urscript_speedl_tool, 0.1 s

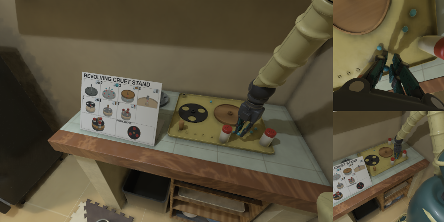R 358 529 498, -1 100 0, 63 1 -77, 15. Base. Camera 596, 0 64 77, 100 0 0

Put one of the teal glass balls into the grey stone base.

speedl(in_tool([0.114, -0.186, -0.067, 0.01, -0.03, -0.29]), a=5)
rq_move(230)
set_base([0.000, 0.000, 0.00])
